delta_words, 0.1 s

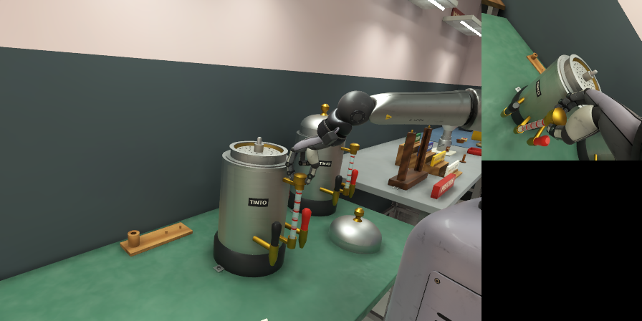R 162 237 682, 1 100 0, -71 1 71, 25, tips 13 22 104, 21 59 105, 5 60 105, -8 34 52. Base. Camera 525, 2 29 96, 100 -7 0

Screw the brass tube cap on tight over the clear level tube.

R left 1 away 1 cw 33 close 15t502522493i497487497m500486496r500500498 B500500500
